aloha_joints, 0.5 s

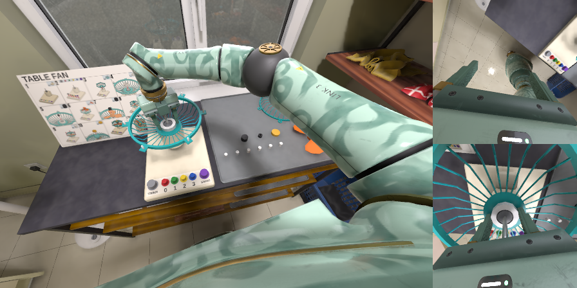R joints 98 -1 -96 59 -120 102 18, 549 30 169, 0 0 -100, 20 -98 0, 55. L joints 31 126 -8 121 162 -106 70, 306 417 386, 0 -1 -100, 28 -96 0, 110. Torso joints 311. Base. Head -18 55. Camera 146 -22 556, 55 -18 -82, -32 -95 0
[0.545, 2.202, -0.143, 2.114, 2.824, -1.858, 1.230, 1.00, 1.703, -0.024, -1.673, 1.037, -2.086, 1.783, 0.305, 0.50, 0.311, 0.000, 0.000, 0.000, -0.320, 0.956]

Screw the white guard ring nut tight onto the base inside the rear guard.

[0.548, 2.201, -0.146, 2.115, 2.824, -1.859, 1.230, 1.00, 1.649, -0.016, -1.579, 1.049, -2.211, 1.850, 1.350, 0.41, 0.311, 0.000, 0.000, 0.000, -0.320, 0.956]
